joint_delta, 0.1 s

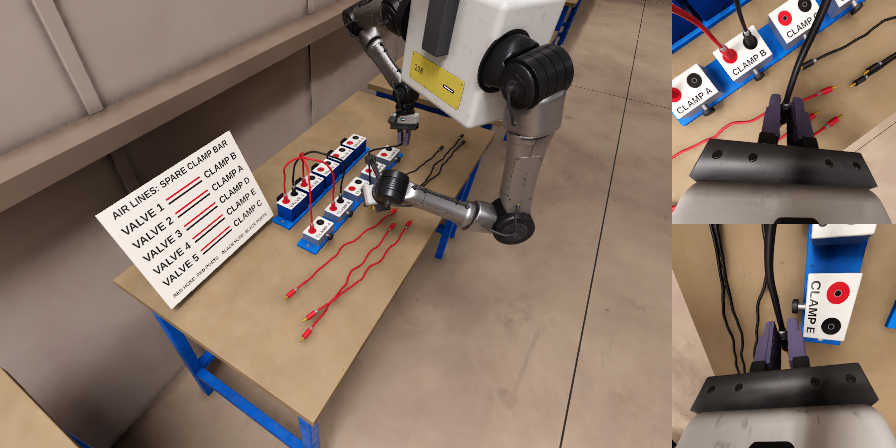R joints -26 73 -84 134 -37 -45 -112, -50 -257 96, 12 34 -93, 66 -73 -18, 12. L joints -12 11 -30 125 39 -91 117, 240 9 135, -10 -63 -77, -98 20 -3, 12. Torso joints 552. Base. Camera 716 713 885, -31 -63 -71, -90 44 1

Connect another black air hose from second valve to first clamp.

R532543521515470606514488 L497494518500501527499488 B500500500
